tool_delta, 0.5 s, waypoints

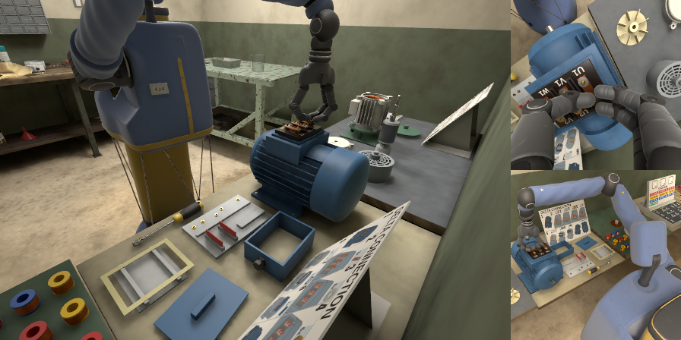R 183 269 775, -1 100 0, 97 0 23, 0, tips 0 -13 159, 15 7 159, -15 10 160. Camera 534, 1 51 86, 100 -2 0

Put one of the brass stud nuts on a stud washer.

R498505500500500585500t500502499i500500499m500497499
